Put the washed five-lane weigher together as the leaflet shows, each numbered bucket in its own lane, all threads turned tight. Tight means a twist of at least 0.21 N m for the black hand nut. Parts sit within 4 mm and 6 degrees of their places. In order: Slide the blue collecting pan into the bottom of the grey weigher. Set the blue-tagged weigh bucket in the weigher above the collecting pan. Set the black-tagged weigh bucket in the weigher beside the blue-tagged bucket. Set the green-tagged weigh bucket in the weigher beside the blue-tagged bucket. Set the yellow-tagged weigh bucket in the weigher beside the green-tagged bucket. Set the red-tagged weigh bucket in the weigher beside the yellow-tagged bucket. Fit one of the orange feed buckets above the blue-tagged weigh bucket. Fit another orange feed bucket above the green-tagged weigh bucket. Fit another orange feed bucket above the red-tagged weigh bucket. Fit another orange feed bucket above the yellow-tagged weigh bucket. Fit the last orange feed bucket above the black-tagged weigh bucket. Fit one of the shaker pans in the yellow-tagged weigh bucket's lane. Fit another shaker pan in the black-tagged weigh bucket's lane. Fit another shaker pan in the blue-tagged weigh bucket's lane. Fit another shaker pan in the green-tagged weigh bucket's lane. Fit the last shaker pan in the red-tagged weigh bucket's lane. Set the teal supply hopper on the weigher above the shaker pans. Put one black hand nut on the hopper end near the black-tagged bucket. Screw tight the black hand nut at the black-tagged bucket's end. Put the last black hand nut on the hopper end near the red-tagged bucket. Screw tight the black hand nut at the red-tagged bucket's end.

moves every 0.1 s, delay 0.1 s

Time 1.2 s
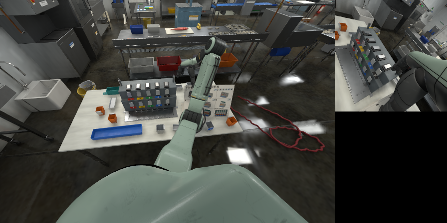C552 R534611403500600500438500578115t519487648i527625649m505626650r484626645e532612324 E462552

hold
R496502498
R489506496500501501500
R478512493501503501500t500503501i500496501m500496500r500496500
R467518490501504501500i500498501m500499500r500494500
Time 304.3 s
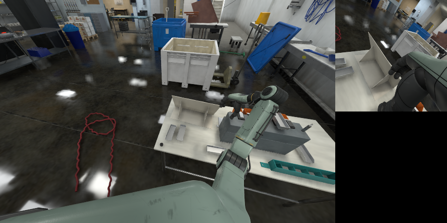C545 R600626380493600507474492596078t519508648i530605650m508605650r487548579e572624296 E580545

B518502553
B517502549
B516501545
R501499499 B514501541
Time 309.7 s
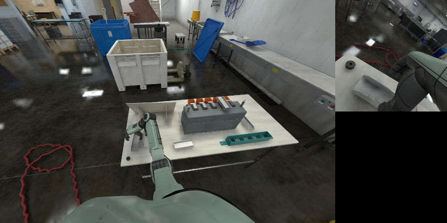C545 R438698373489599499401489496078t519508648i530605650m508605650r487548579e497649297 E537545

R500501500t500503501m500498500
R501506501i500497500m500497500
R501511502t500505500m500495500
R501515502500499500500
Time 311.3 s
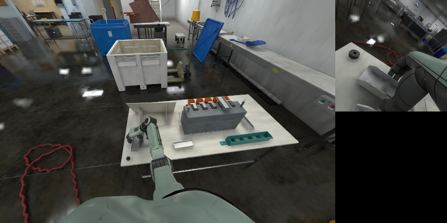C545 R438711374490599500401490495059t519517649i530597650m508594650r487548580e497648299 E537545

Rt500510500i500489500m500500499
Rt500502500i500500499m500498499r500500499
Rt501510498i500498499m500495498r500500497
Rt501516497i499494499m500490498r500500496
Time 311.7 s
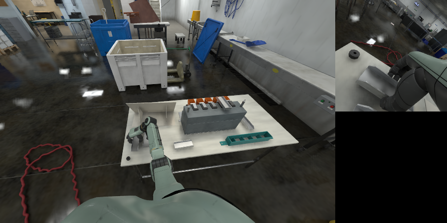C545 R438711374490599500401490495053t519520649i531592650m508592650r487548580e497648299 E537545

Rt501517497i499492499
Rt501518497i499490499m500488498r500500496
hold
Rr500500497
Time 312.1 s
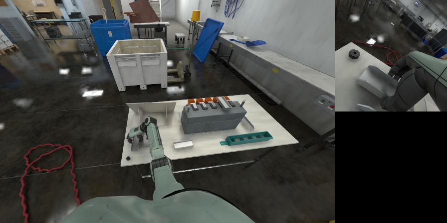C545 R438711374490599500401490495051t520521649i530591650m508591650r487548575e497648299 E537545

Rr500501497
R501499500
R501492500t501519497r500501497
R501481500500501500500
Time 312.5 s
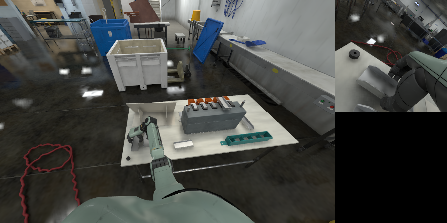C545 R438710374490599499401490495051t520521649i530591650m508591650r487549571e497648299 E537545

R502466501500504500500r500501497
R504454501500507500500
R509448503499513499500
R515448506499519499500r499502499
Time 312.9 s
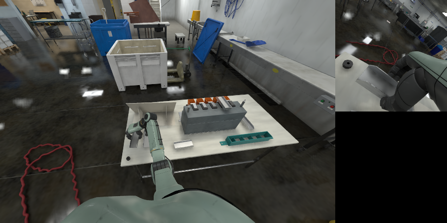C545 R440694375490599501401490503051t520521649i530591650m508590650r487550568e498650296 E537545

R523451509499524498500
R529452511499529498500
R534455512499532498500
R538459514499533498500
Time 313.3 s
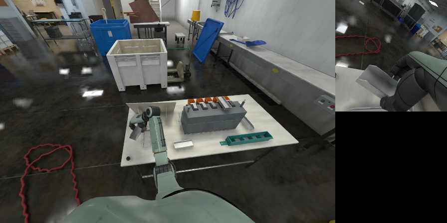C545 R451672379493600503410492542051t520521649i530591650m508590650r486552567e501652293 E537545

R541463515499533498500
R544465516499534498500
R546466517498534498500
R548466518498534498500
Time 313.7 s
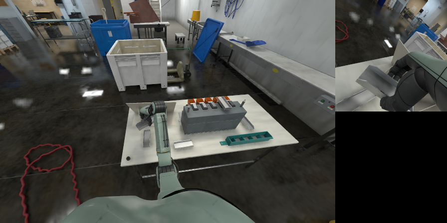C545 R469656385497600504442495581051t520521649i530591650m508590650r486552567e504653293 E537545

R550467519499533498500
R550468519500533499500
R551469519500533499500
R552470519499532498500
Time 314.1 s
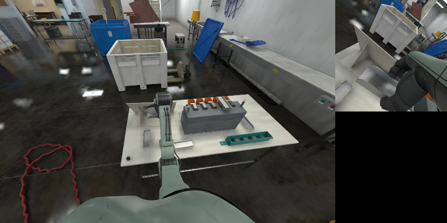C545 R494641395499600503495497600051t520521649i530591650m508590650r486552567e507646303 E537545

R553471520499531498500
R553472520500531499500
R554473521501532498500
R554474521501532498500
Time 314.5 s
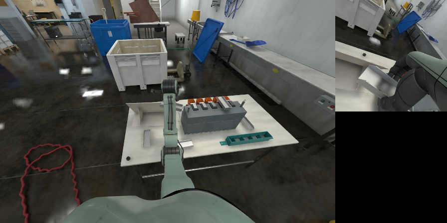C545 R514630402500600503536497593051t520521649i530591650m508590650r486552567e509639311 E537545

R554477522501532498500
R555481523501532497500
R553488523501531497500
R548495522502530497500
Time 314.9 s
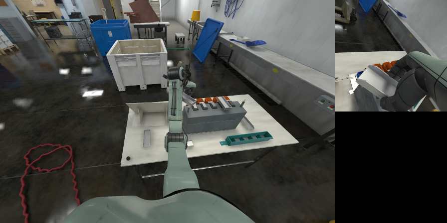C545 R538621412503600503576496565051t520521649i530591650m508590650r486552567e514626323 E537545

R542504519502527496500
R535516517501524496500
R529527515501521497500
R520537511501516498500
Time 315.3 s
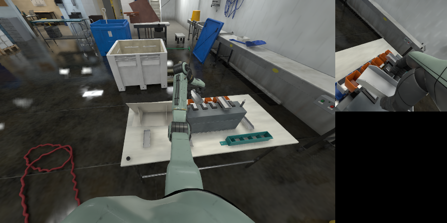C545 R556626420508600502595492530051t520521649i530591650m508590650r486552567e518614330 E537545

R512542507501511498500
R506535503500507498500
R502523501500503499500
R500511500
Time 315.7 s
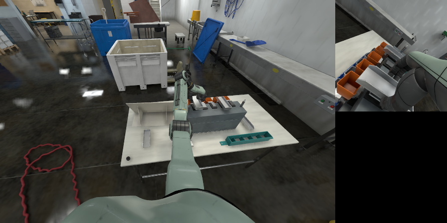C545 R561641422510599501598490515051t520521649i530591650m508590650r486552567e519612331 E537545

R500503499500500500500
R500499500
hold
hold
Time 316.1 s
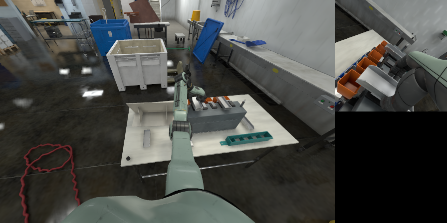C545 R561643423510599501598490515051t520521649i530591650m508590650r486552567e519613330 E537545

R499502500
R499504500
R499505500
R500505501
R500505501
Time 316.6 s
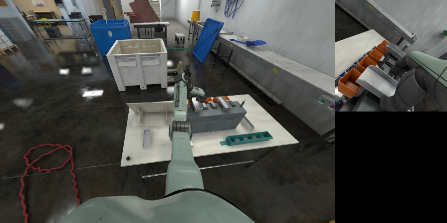C545 R560645423510599501598490515051t520521649i530591650m508590650r486552567e519613330 E537545

R500504500
R500504500
R500505500
R500505499
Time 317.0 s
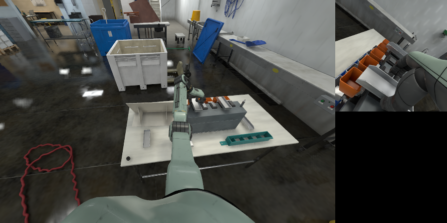C545 R560647423510599501598490515051t520521649i530591650m508590650r486552567e519614330 E537545

R500505499
R500503500
hold
hold
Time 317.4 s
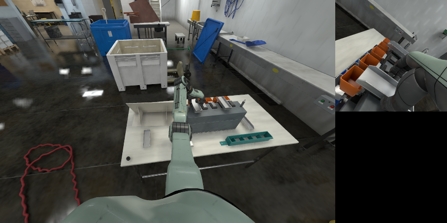C545 R561649423510599501598490515051t520521649i530591650m508590650r486552567e519614330 E537545

R500501500t501511498i500496499m500494498
Rt500501500i500499500m500499500
Rt500499500i500501500m500501500
hold
Rt500499500i500501500m500501500
Ri500501500m500501500
Rt500496500i500505500m500505500
Rr500498505
Rt500498500i500503500r501497508
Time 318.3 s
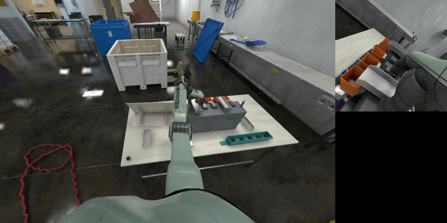C545 R560650423510599501598490515057t520517649i531594650m508594651r486552567e519614330 E537545

Rr501497508
Rr500499506
Rm500499500r500499505
Ri500499500
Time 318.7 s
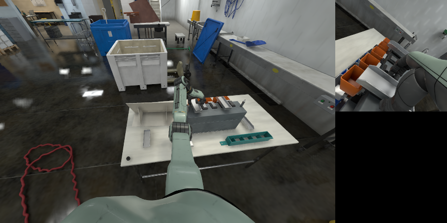C545 R560650423510599501598490515063t520515649i531597650m508597651r487549576e519614330 E537545

Rr500500502
hold
R500497500
R500489500
R499479500500499500500
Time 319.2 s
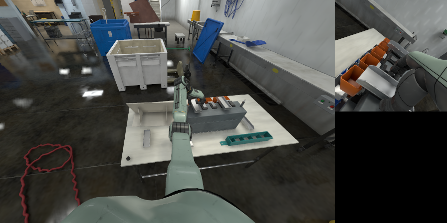C545 R560649423510599501598490515062t520515649i531596650m508596651r486548580e519614330 E537545

R498469499500498500500
R495463498500494500500t500498500i500503500m500503500
R488460497500487500500t500497500i500504500
R479466495500480500500t500498500i500503500
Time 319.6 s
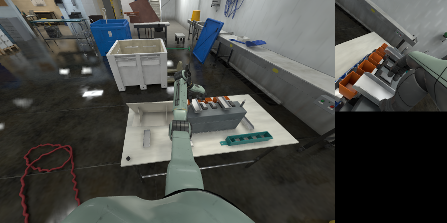C545 R559634423510599502597490522064t520515649i531597650m508598651r486548580e519613330 E537545

R472479493500476500500t500495500i500504500m500505500
R468492492500474501500t500494500i500505500m500506500
R463504490500470501500
R459513488500467501500
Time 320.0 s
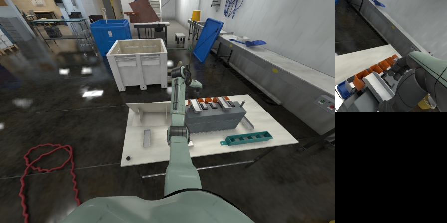C545 R546626420508599506582490556075t519509649i531603650m508603651r486548580e516624324 E537545

R457520486500466501500
R457524484500466501500
R457529483500466501500
R457531483500466501500
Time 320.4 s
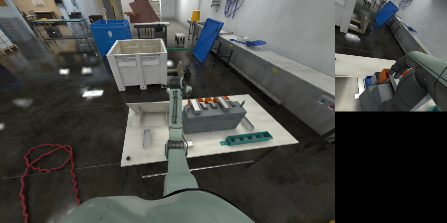C545 R527635413504599510543489590078t519508649i531604650m508605651r486548580e514639312 E537545

R457533482499467502500
R458535481499467502500
R459535481500466501500
R459535481500466501500
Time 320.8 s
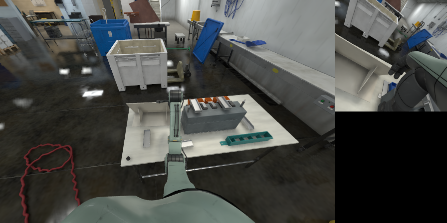C545 R510647406500600510500490600078t519508649i531604650m508605651r486548580e514646303 E537545

R460535481499466502500
R461536481499466502500
R462536482500466502500
R463535482500466501500
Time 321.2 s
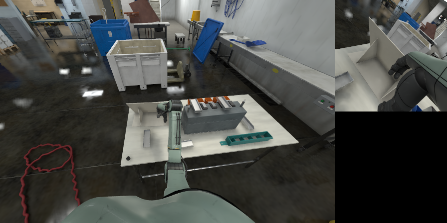C545 R492662398495600508451490586078t519508649i531604650m508605651r486548580e513652295 E537545

R464535482499467501500
R464535483499467501500
R465535484500466501500
R466535485500466501500
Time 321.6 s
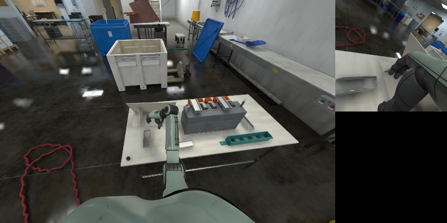C545 R476677390492600505414491551078t519508649i531604650m508605651r486548580e511652295 E537545

R470534487499468501500
R474534488499471501500
R482528492500478501500
R489521495500486501500
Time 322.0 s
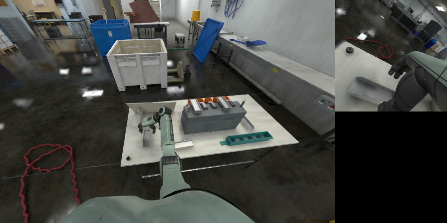C545 R463692384490600500401490505078t519508649i531604650m508605651r486548580e507647302 E537545

R495511498500493501500
hold
hold
hold
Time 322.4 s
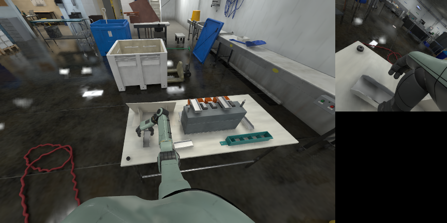C545 R459698383489599499401489491078t519508649i531604650m508605651r486548580e505644306 E537545

R501506500
R502512500500501499500
R502516500
R501517500
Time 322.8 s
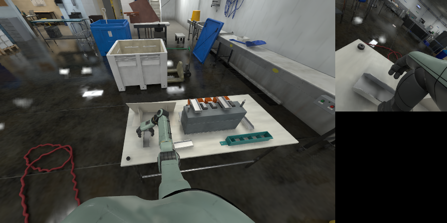C545 R460702383490599499401490492078t519508649i531604650m508605651r486548580e505644306 E537545

R500517500
R500515500
R500512500
R500509500
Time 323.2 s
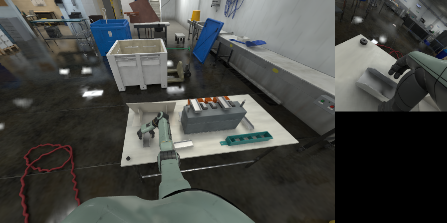C545 R460710383490599499401490492078t519508649i531604650m508605651r486548580e505643307 E537545

R500505500
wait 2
Rt500501500i500499500m500498500
Rt500505500i500496500m500495500
Rt500508500i500492500m500491500
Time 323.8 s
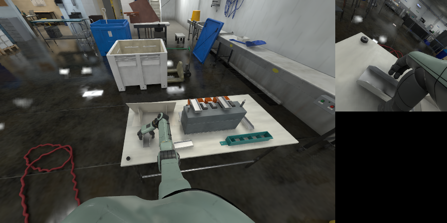C545 R460711383490599499401490492075t520509649i531603650m508603651r486548580e505643307 E537545

Rt500510500i500490500m500489500
Rt500510500i500489500m500489500
Rt500510500i500489500m500489500
Rt500509500i500494500m500499499
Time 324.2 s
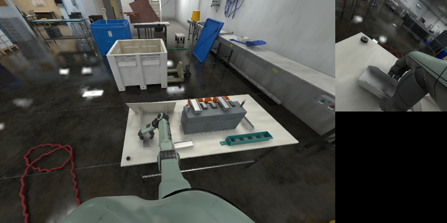C545 R460711383490599499401490492054t520519649i531592650m508592651r486548580e505643307 E537545

Rt500501499i500499499m500498498
Rt501509499i499496499m499495498r500500497
Rt501515497i499492498m499490497r500500496
Rt501517497
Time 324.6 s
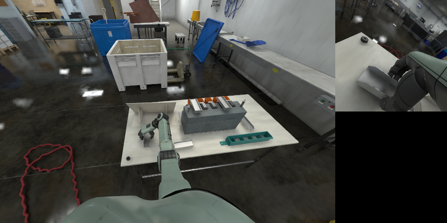C545 R460711383490599499401490492053t519519649i531590650m508591650r486549578e505643307 E537545

Rt501519497i499490499m500489498r500500497
Rm500490498r500500497
Rr500500497
Rr500501497
R501499500r500501497
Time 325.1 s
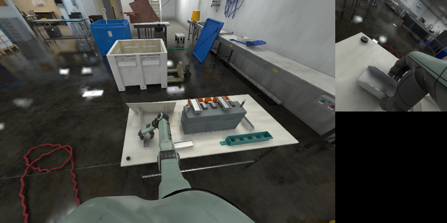C545 R460711383490599499401490492051t520519649i530589650m508590650r486549573e505643307 E537545

R500492499
R499482499500501500500r500501497
R503471500500506500500
R508463501499511500500
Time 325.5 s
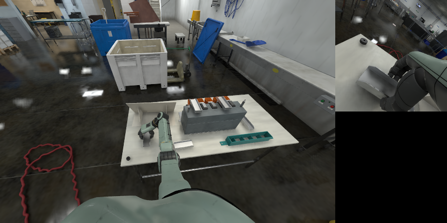C545 R460706383490600499401490493051t520519649i530589650m508589650r486550569e506645304 E537545

R514460502499515500500r500501498
R519458504499519500500
R523457505498522500500
R527453507498526500500
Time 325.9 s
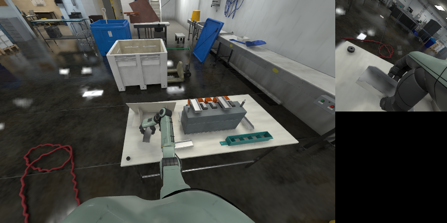C545 R466690384490600501402490515051t520519649i530589650m508589650r486551567e508649299 E537545

R530450510498529500500
R532450511498531500500
R534451513498531500500
R535452515499531500500
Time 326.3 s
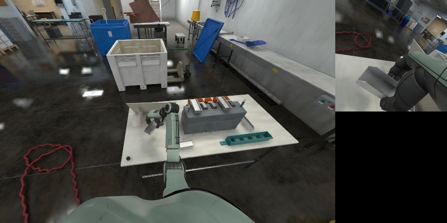C545 R478669388490600502417491555051t520519649i530589650m508589650r486551567e512651296 E537545

R535453517499531500500
R537454518499532500500
R538455520499532499500
R539458521499532499500
